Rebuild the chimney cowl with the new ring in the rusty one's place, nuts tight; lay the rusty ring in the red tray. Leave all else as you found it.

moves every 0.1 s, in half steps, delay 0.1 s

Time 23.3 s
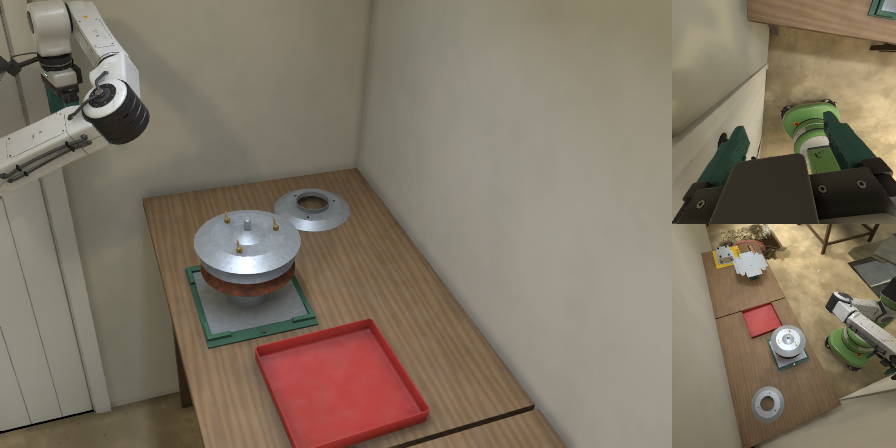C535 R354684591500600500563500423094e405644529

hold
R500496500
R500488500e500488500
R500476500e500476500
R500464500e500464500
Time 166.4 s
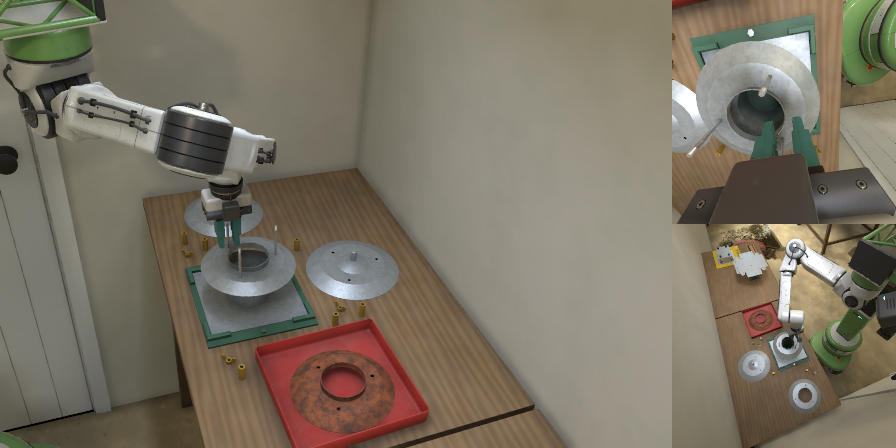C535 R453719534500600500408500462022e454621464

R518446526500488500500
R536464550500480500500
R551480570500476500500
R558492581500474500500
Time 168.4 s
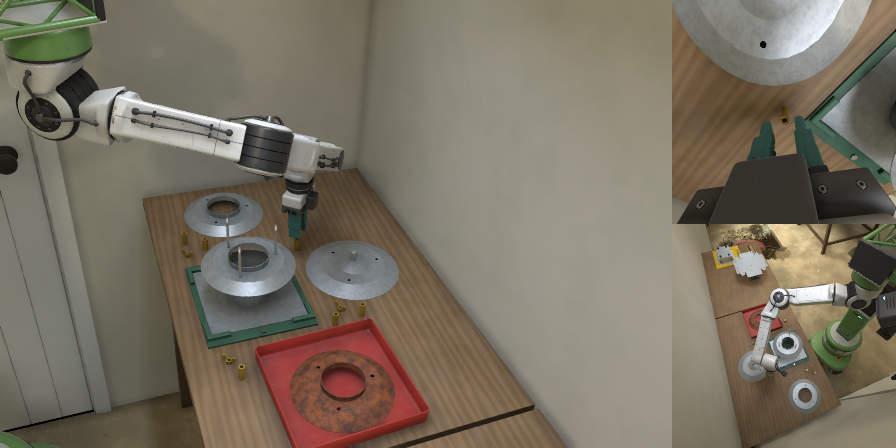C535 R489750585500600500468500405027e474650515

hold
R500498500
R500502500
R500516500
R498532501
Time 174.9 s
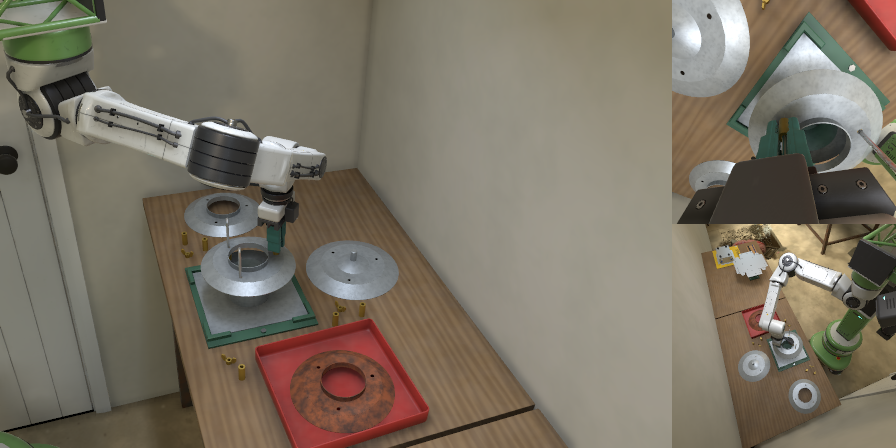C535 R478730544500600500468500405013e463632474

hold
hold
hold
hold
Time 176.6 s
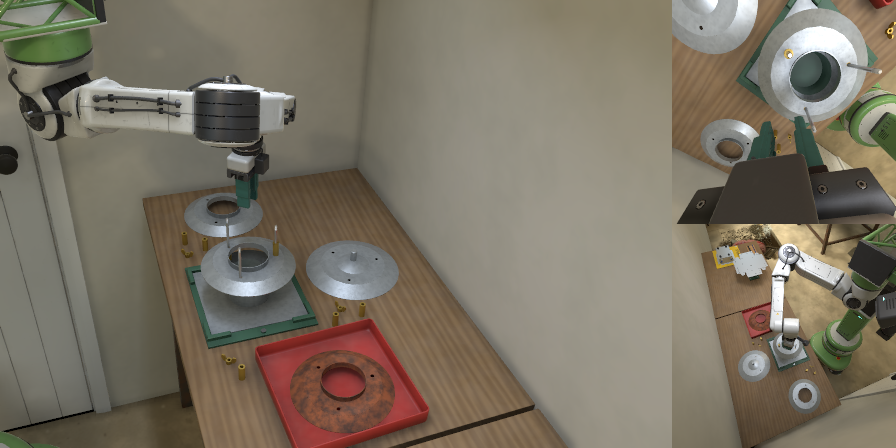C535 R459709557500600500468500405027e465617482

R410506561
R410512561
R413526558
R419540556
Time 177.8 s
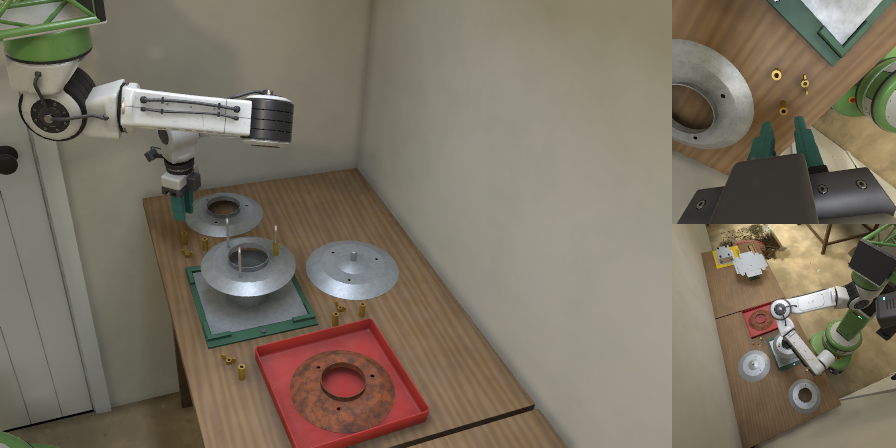C535 R418743585500600500468500405027e474649536

R500526500
hold
hold
hold
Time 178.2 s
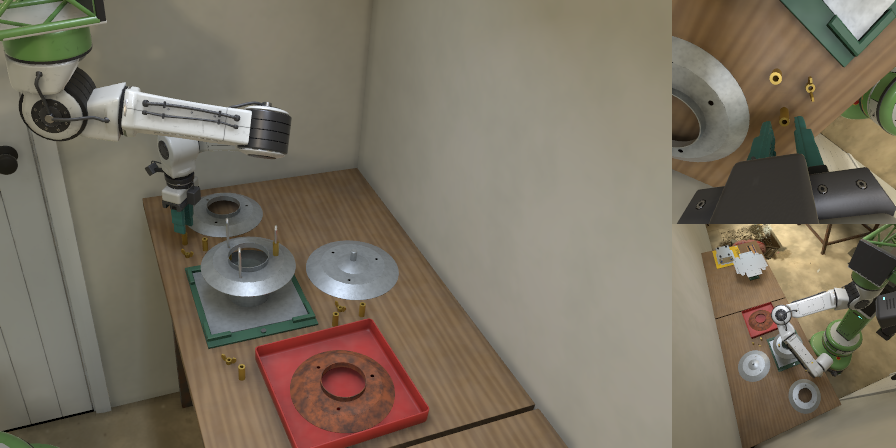C535 R417751585500600500468500405027e473654537

R500516500
R500534500
R498540499
R500534500
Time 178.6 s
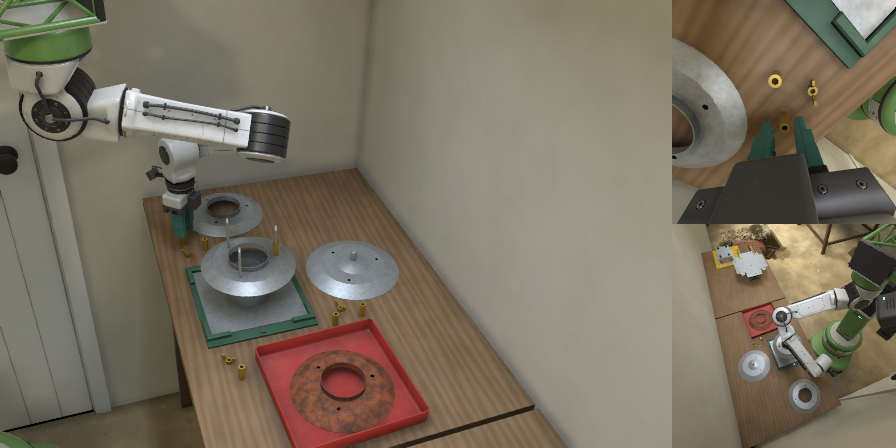C535 R418755585500600500468500405027e472656537

R500520500
hold
hold
R500500500500500500482
R500500500
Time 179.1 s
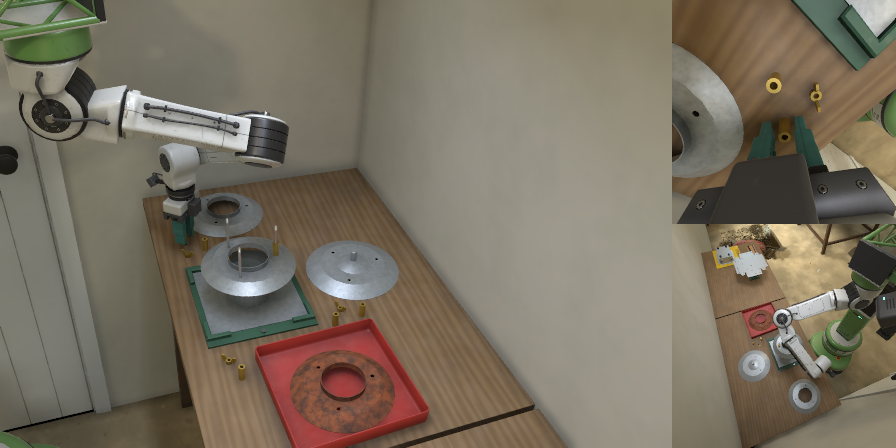C535 R417759585500600500468500405027e471659538

hold
hold
hold
hold
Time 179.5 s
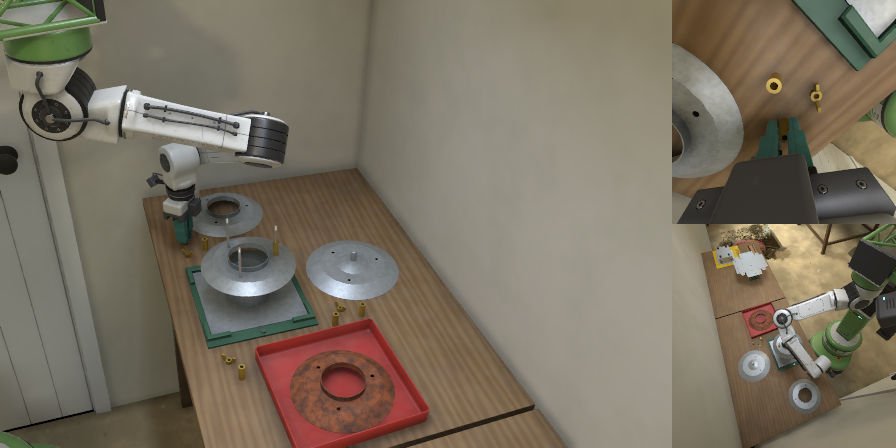C535 R417759585500600500468500405013e471659538

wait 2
R500476500
R500450500
R500426500
R501410498
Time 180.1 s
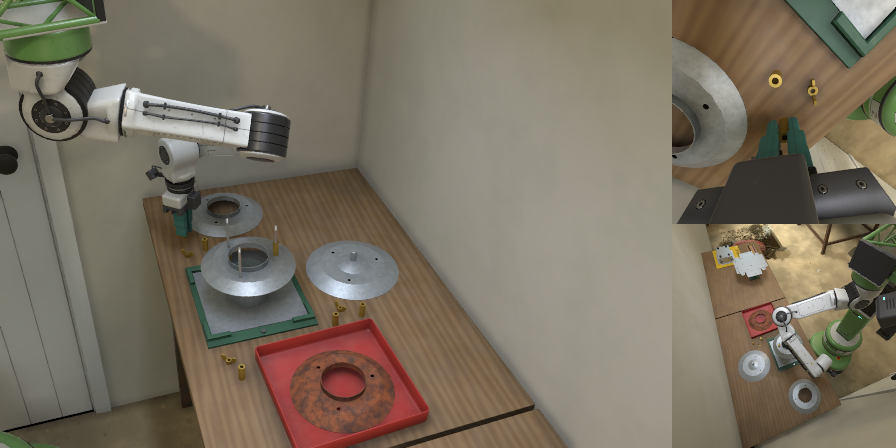C535 R417752585500600500468500405013e472656537

R505400494e513434479
R509396489
R515396481
R523398474
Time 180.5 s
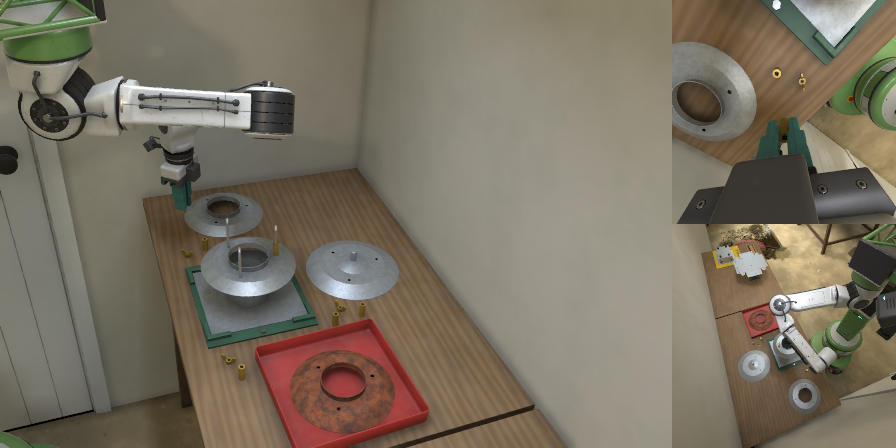C535 R419731584500600500468500405013e475642533

R533406463
R544416451500500500500
R555432439
R562448431
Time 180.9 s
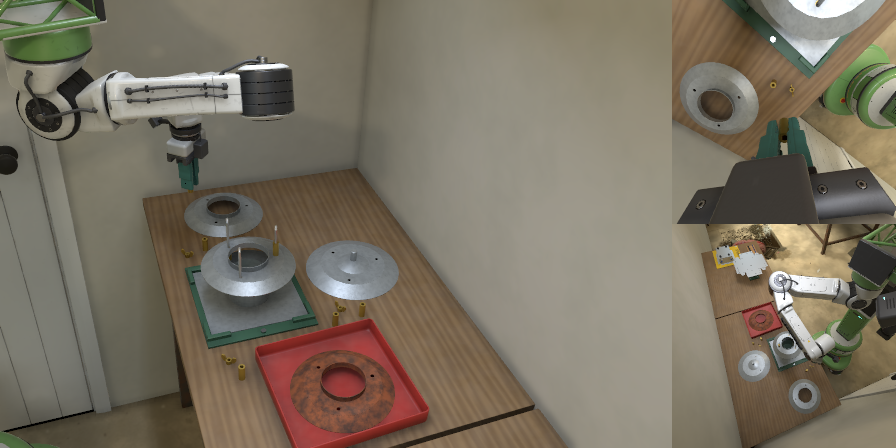C535 R427711575500600500468500405013e475624518

R567466425
R570480422
R570494422
R567506425
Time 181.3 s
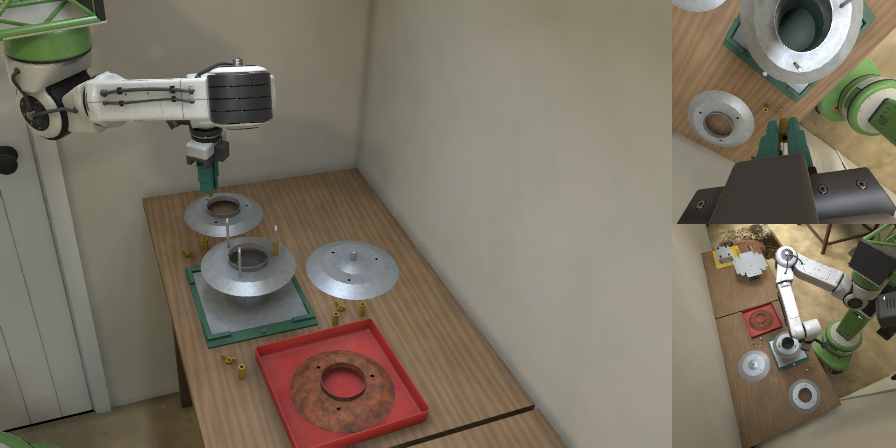C535 R439705561500600500468500405013e467614490

R548518446
R528526468
R512518486
R505506494
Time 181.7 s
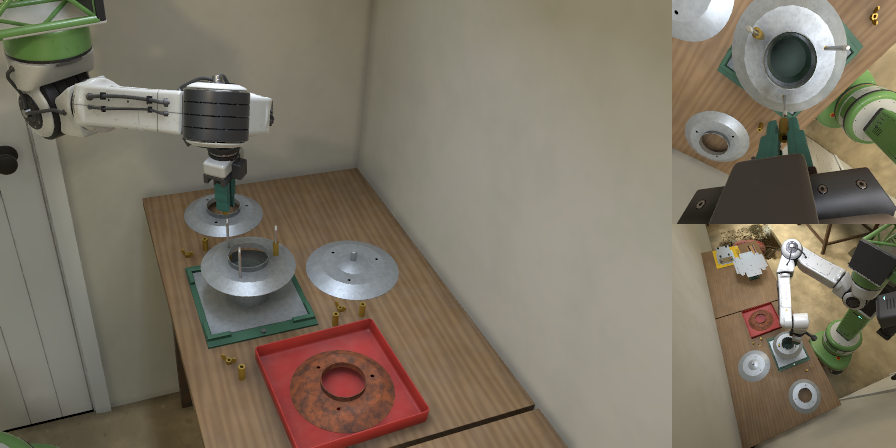C535 R450709549500600500468500405013e460615475

hold
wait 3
R498500501
R500504500
R500508500
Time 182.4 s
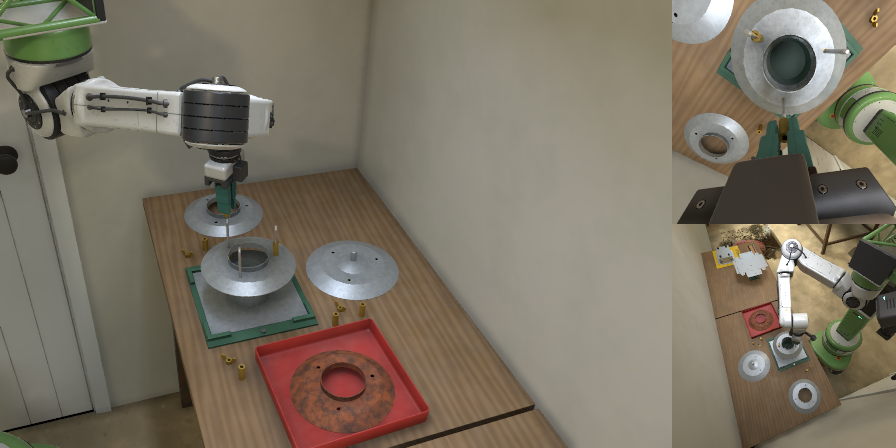C535 R451709548500600500468500405013e460615475

R501510502
R501512502
R500512500
R499510498
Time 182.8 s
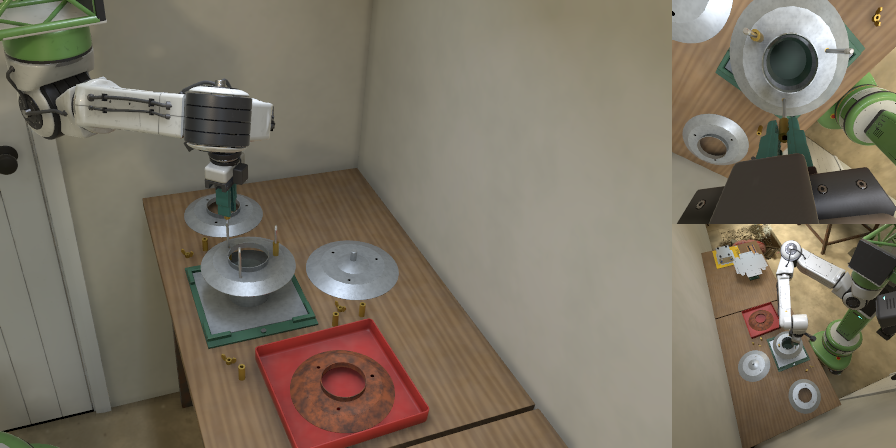C535 R451711549500600500468500405013e461617475

R499510498
R500510500
R500510500
R500508500
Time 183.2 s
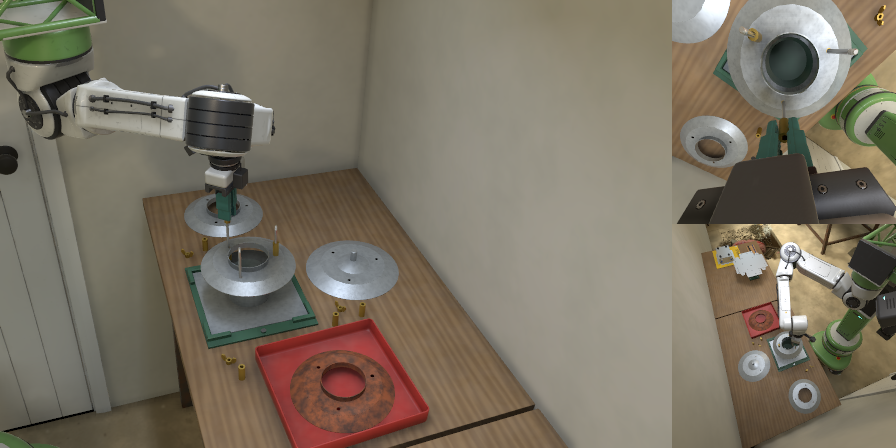C535 R451714549500600500468500405013e462619475

hold
hold
hold
R500518500
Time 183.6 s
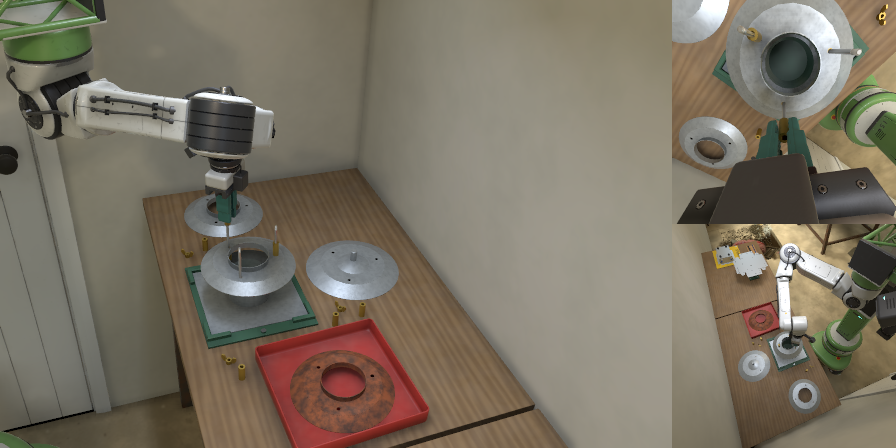C535 R451715549500600500468500405013e462620476

R500538500
R500548500
R498548501
R500546500
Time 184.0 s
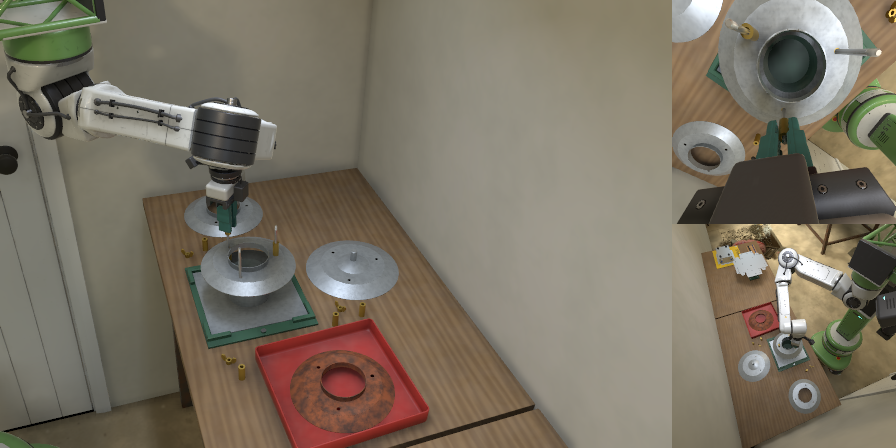C535 R451723549500600500468500405013e463625477

R500538500
R500528500
R500518500500500500514
R500508500
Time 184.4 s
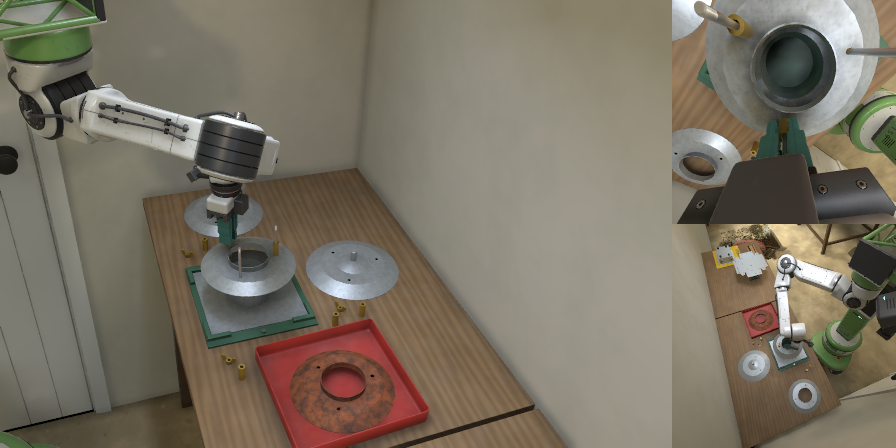C535 R451730549500600500468500405013e465631478

hold
hold
hold
hold
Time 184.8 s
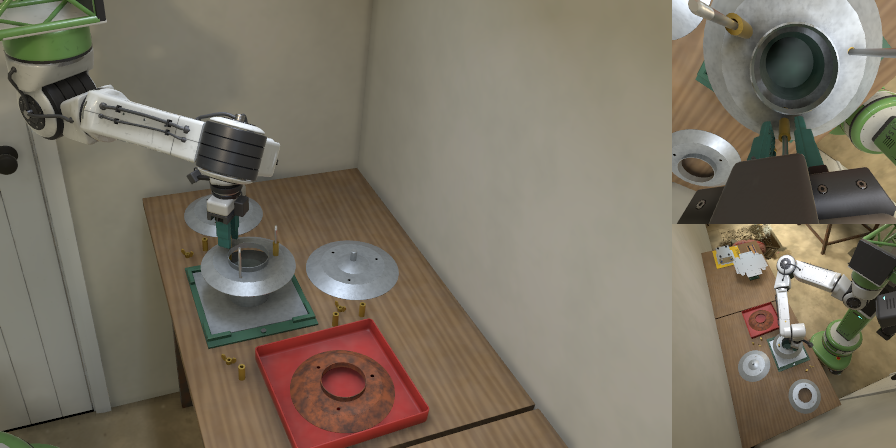C535 R451731549500600500468500405027e465632478

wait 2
R500476500e496486493
R500450500e491466486
R499430498e487450485
R501422498
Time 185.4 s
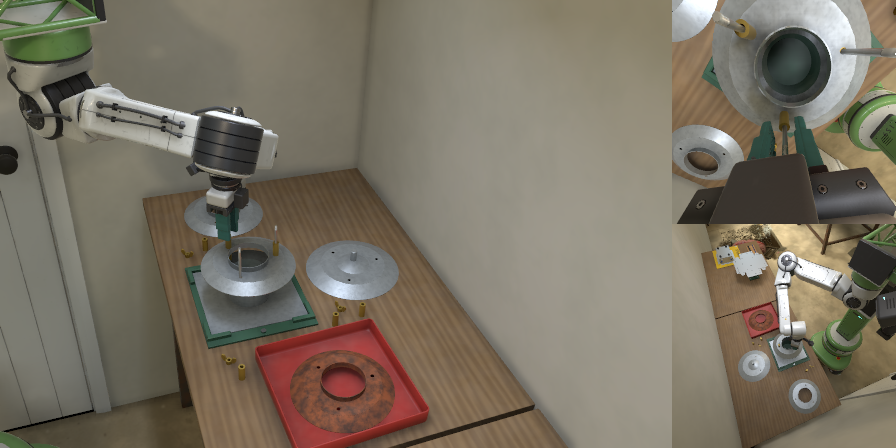C535 R451726549500600500468500405027e464628477

R509426495500504500500
R522440491500510500500
R549462477500518500500
R576480462500524500500
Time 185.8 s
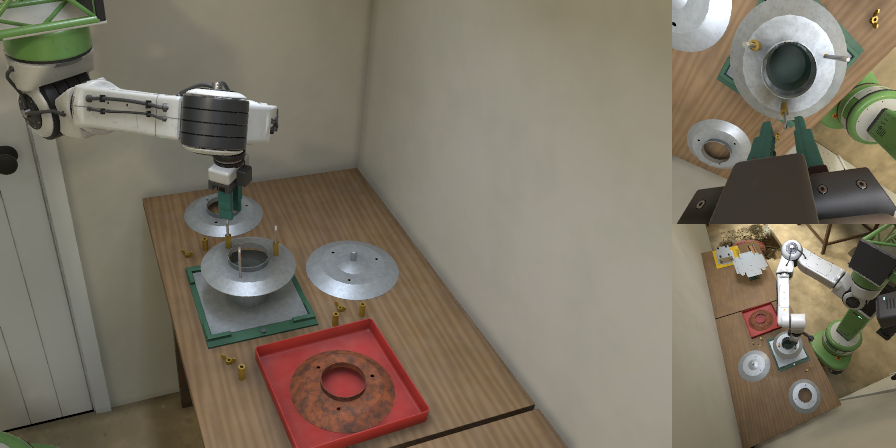C535 R454710547500600500463500407027e460617473

R592492453500526500500
R596498452500526500500
R599500453500524500500
R599500453500524500500
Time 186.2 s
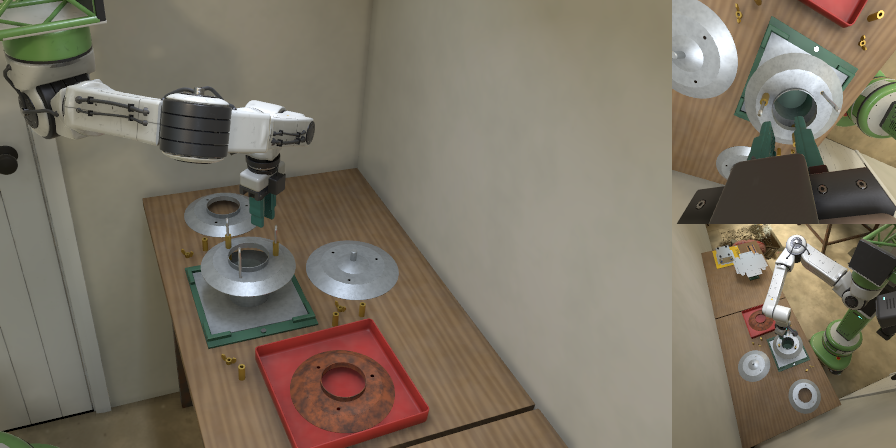C535 R474708537500600500446500416027e454616466

R596502452499526498500
R596506452499526498500
R593520455500528500500
R586538459500530500500
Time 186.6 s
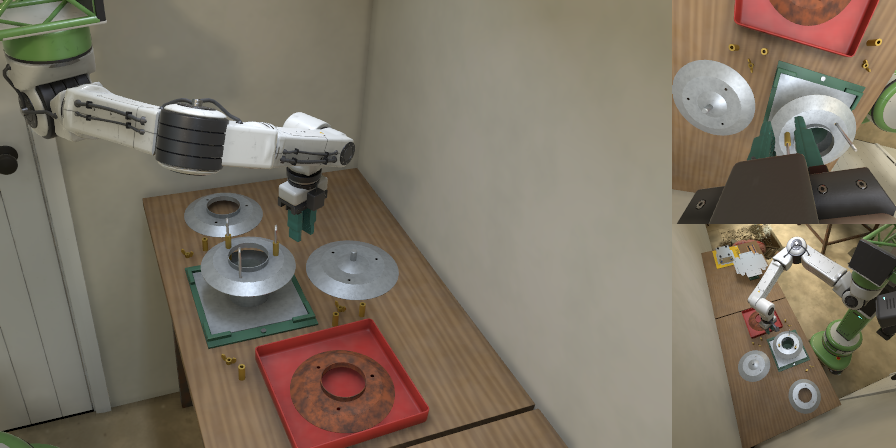C535 R495709527500600500431500428027e453619463

R572562463499530498500
R558582472499530498500
R542596481499530498500
R529602487499528498500
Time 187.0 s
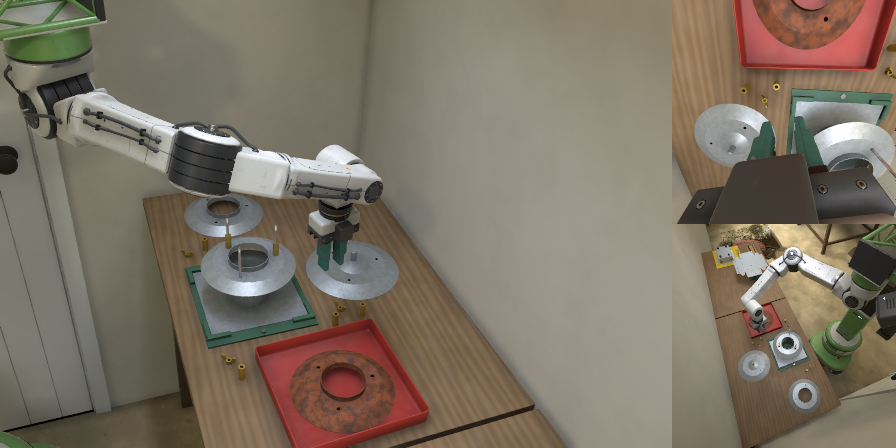C535 R509721521499600500418500443027e457630466

R517604493499524498500
R510600497499520498500
R504580499499516498500
R500554500500512500500
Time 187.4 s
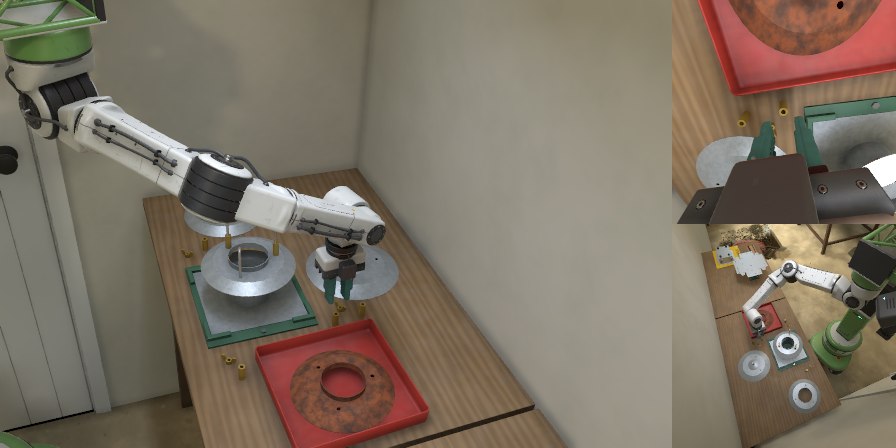C535 R514745518500600500408500460027e460645470

R501526502
R500508500
hold
hold
R500518500
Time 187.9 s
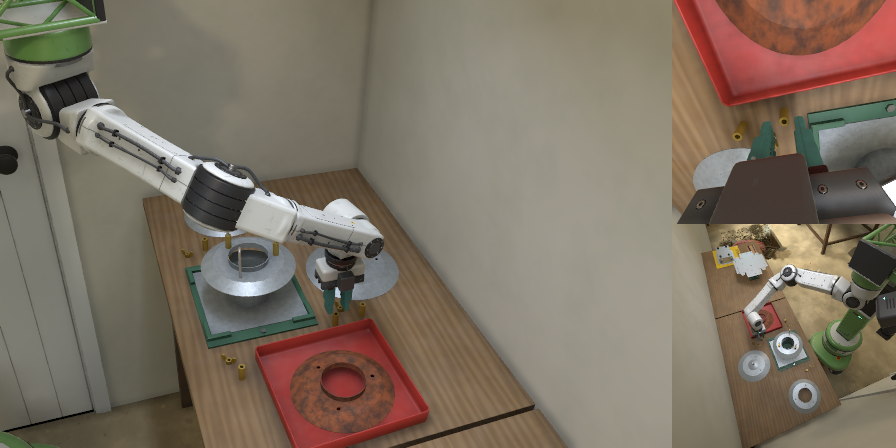C535 R514751519500600500407500464027e460650472

R500534500
R498540501
R500534500
R500520500
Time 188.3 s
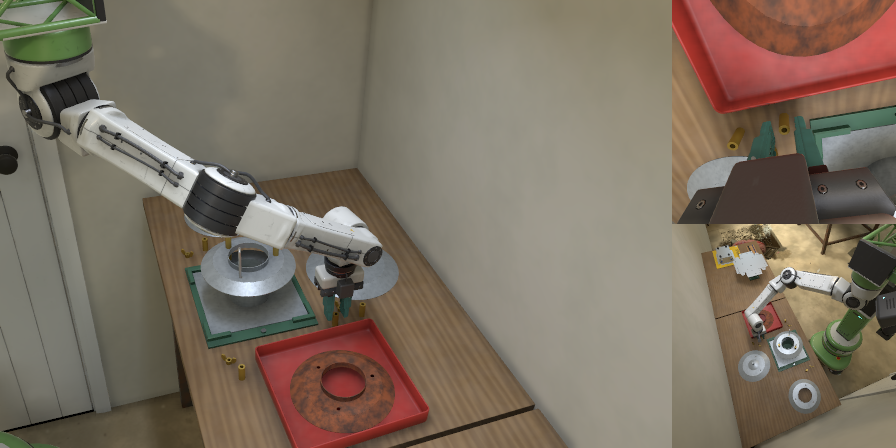C535 R514756518500600500407500464027e460654473

R500506500
hold
R498500501500500500482
hold
R500498500
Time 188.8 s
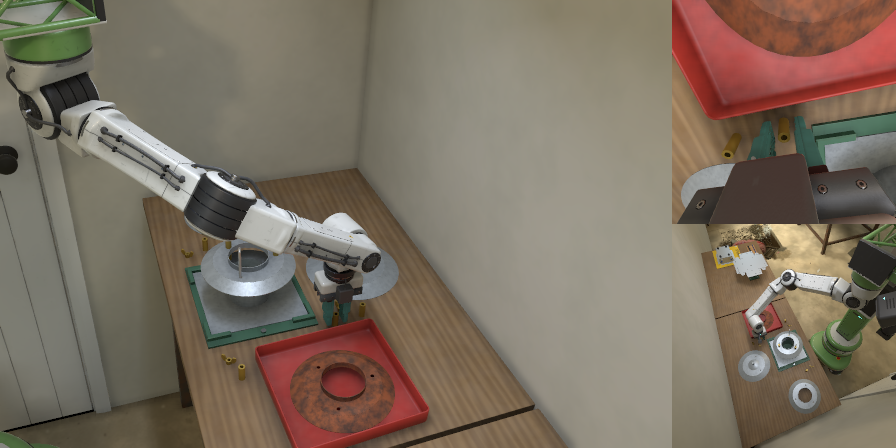C535 R514759519500600500407500463027e460656474

hold
hold
R500500500
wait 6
R500480500
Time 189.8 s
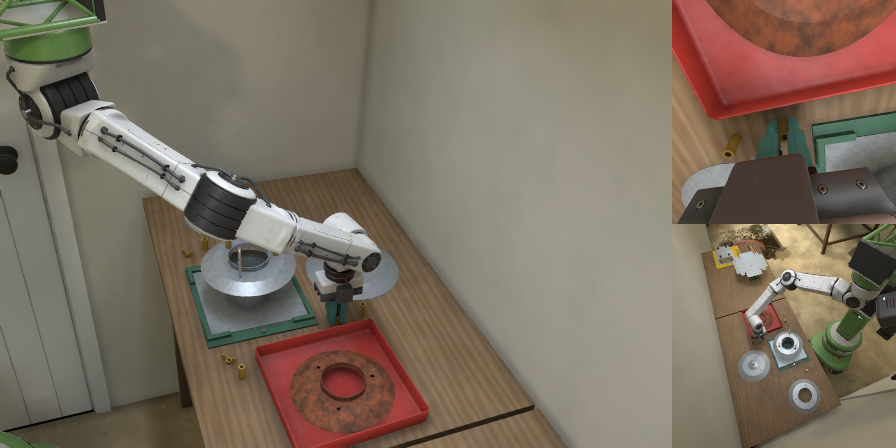C535 R514759519500600500407500463013e460656474

R500454500
R500430500500496500500
R498416501500492500500
R496404501500486500500
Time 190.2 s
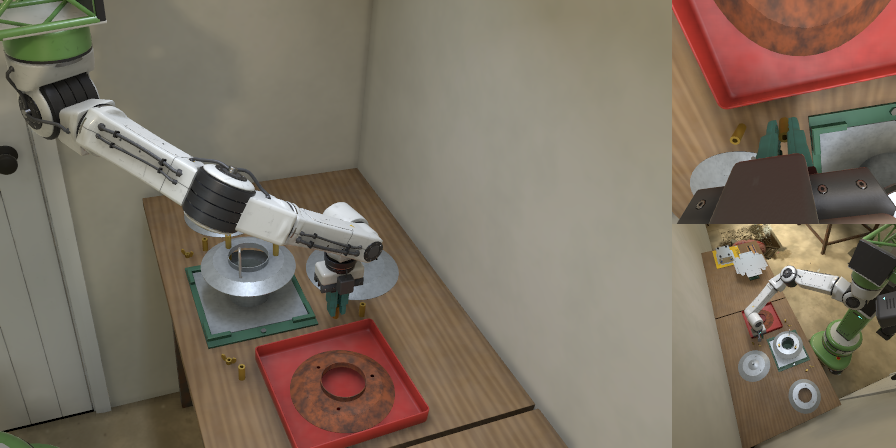C535 R514751519500600500407500462013e460650472

R492398500500478500500
R486396502500474500500
R477398501500472500500
R465404502501470502500
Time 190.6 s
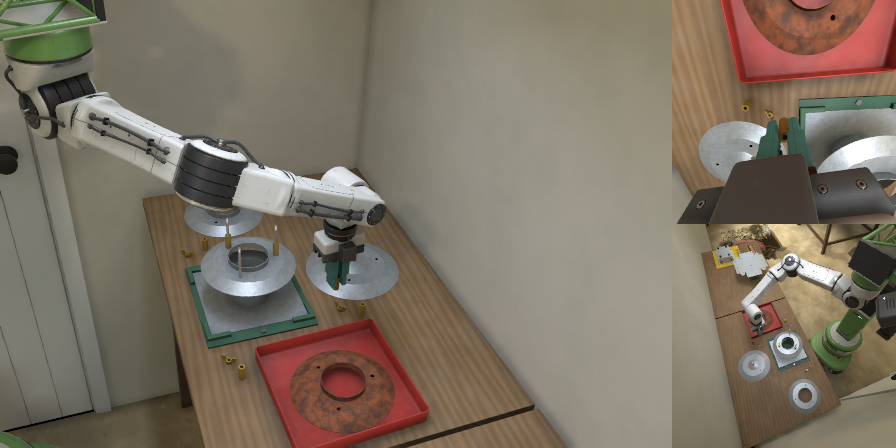C535 R512729519501600500414501449013e458635467

R453410504501468502500
R439422506501466502500
R425438506500466500500
R411462509500466500500
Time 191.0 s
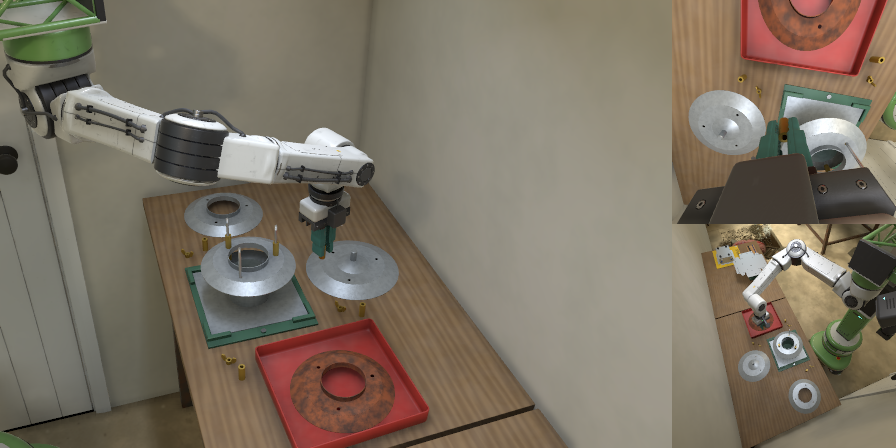C535 R504712519500600500426500433013e452621461

R400480510501468502500
R398494508501470502500
R398500508500472500500
R399504510500472500500
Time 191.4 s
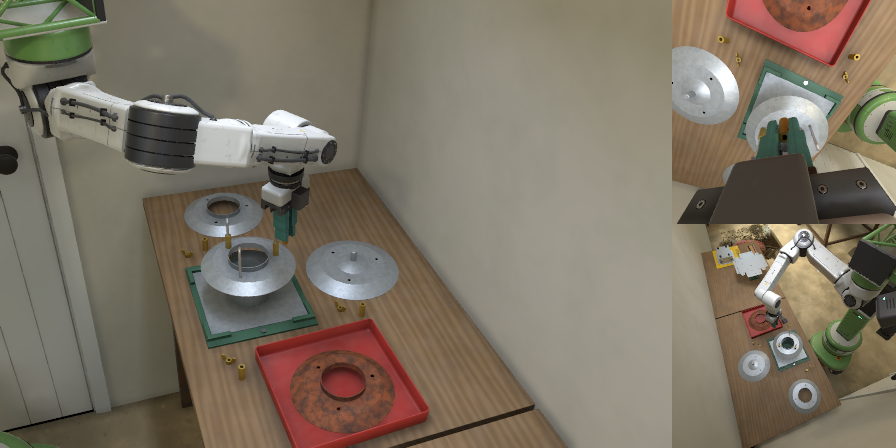C535 R482705521500600500447500415013e444614455

R407510510501472502500
R433518506499478502500
R461524503499484502500
R482518503500492500500
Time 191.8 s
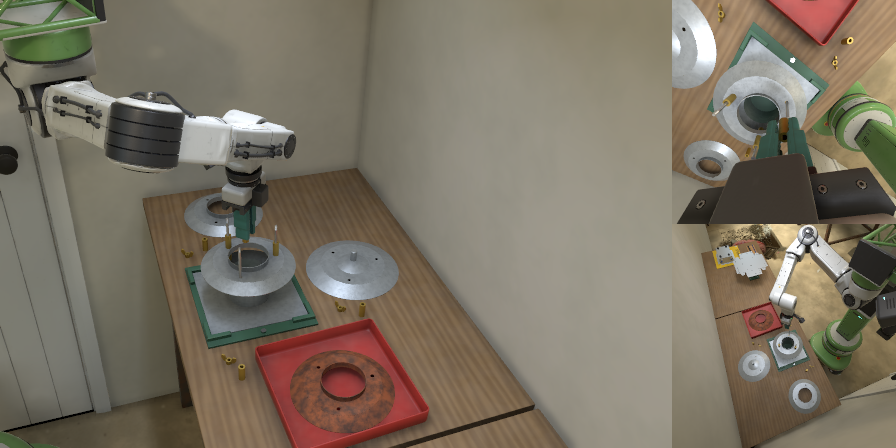C535 R463707523500600500464500407013e440612452

hold
R500500500500500500500
hold
hold
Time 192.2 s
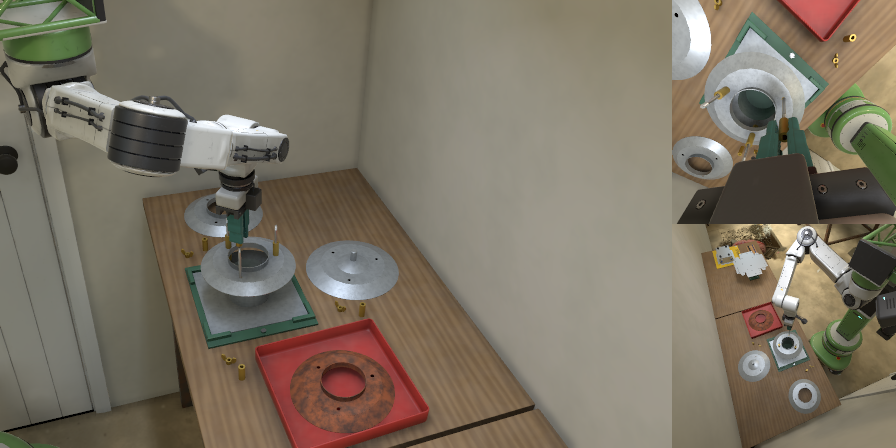C535 R461709523500600500468500405013e440614452

R499502498
R501506498
R502510499
R500510500
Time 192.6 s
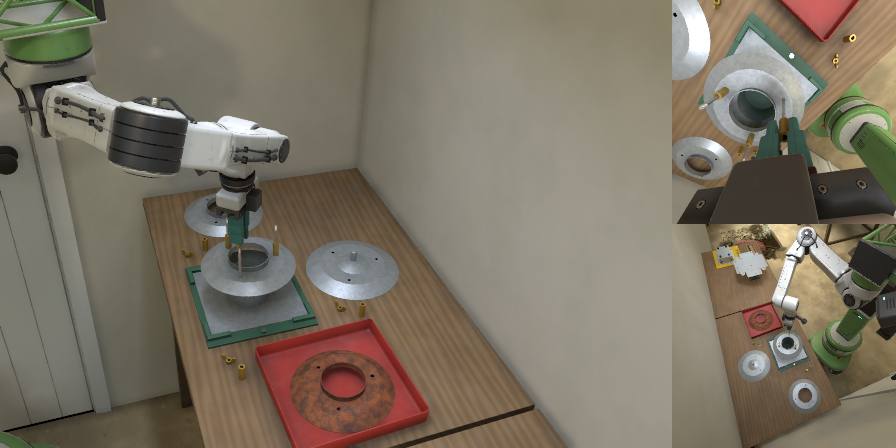C535 R461710523500600500468500405013e441614452

R500510500
R500510500
R500512500
R500510500
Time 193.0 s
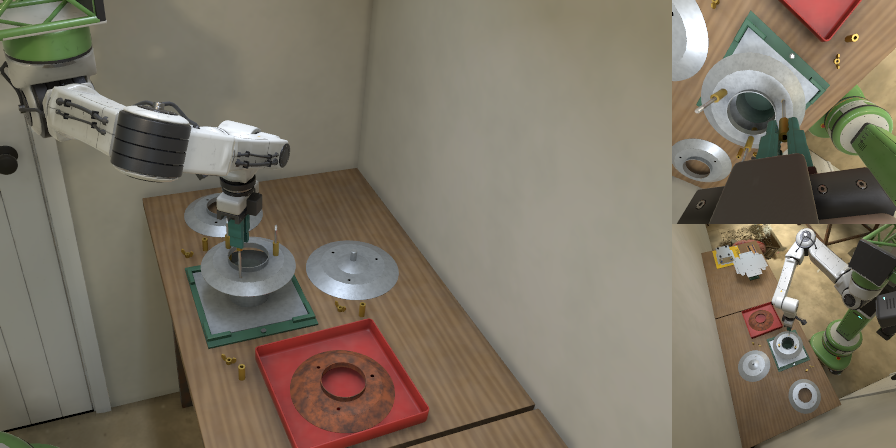C535 R461712523500600500468500405013e441616452

R500510500
R500510500
R500500500
hold
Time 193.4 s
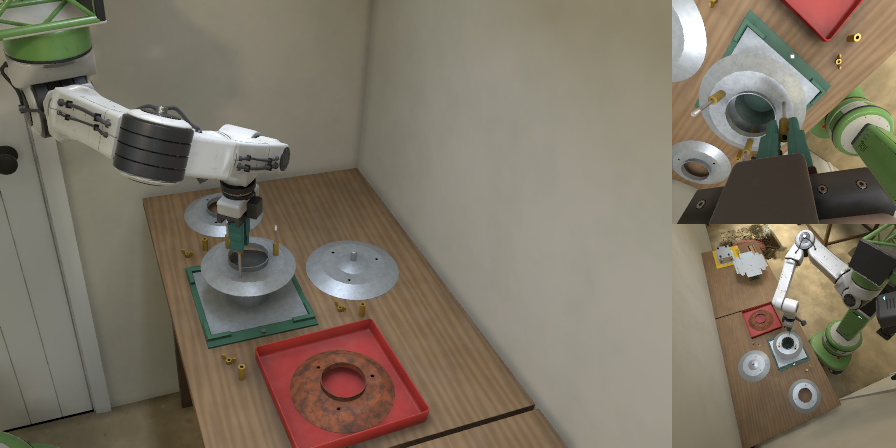C535 R461714523500600500468500405013e442617452

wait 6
R501502502
hold
R499502502
hold
R496502499
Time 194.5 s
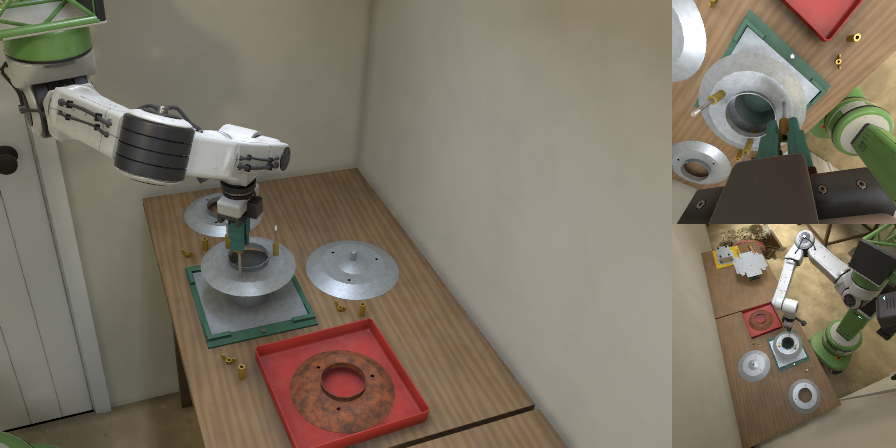C535 R461714523500600499468500405013e442617452

hold
R499502496
R501500498
R503500497
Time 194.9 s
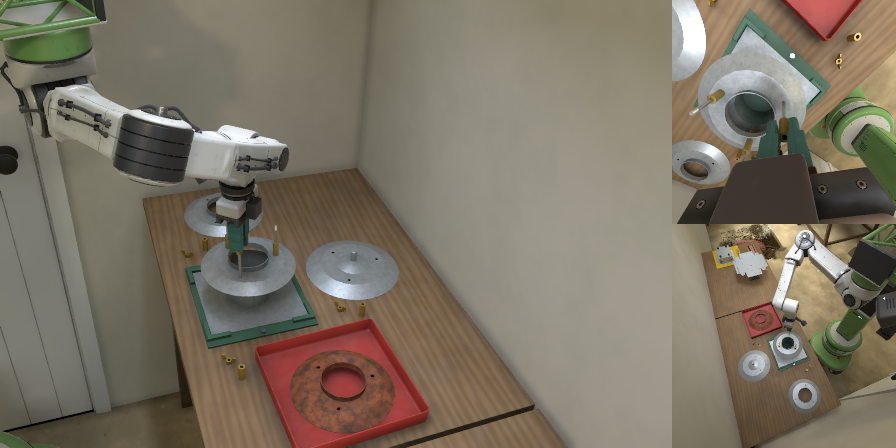C535 R461714523500600500468500405013e442617452

hold
R504500499
R502500501
hold
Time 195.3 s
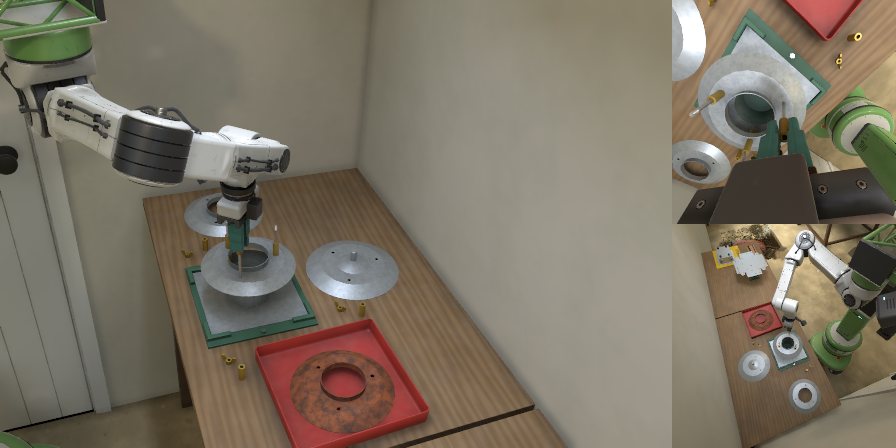C535 R461715523500600500468500405013e442618452

R501498502
R500498500
hold
hold
R500518500
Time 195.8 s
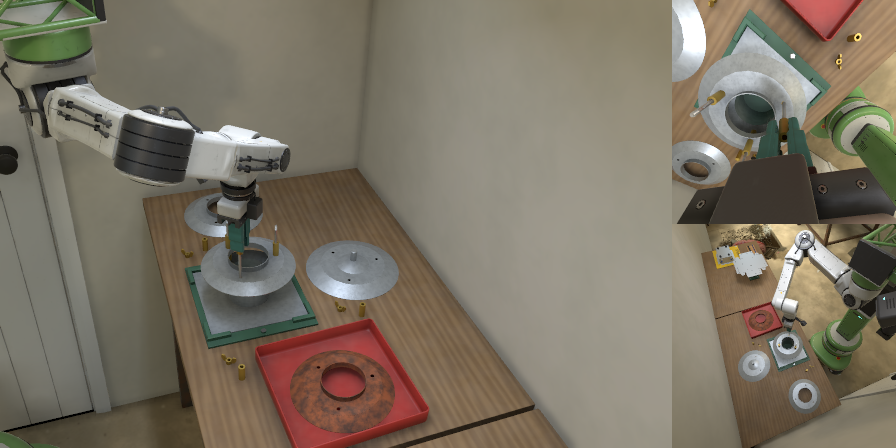C535 R461714523500600500468500405013e442618452

R500538500
R500550500
R500550500
R500546500
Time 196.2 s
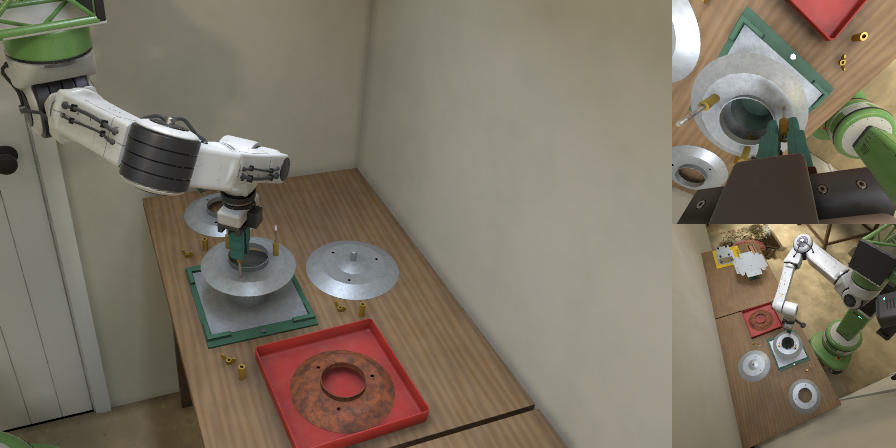C535 R461721523500600500468500405013e444622453

R500540500
R500530500
R500518500500500500514
R500508500
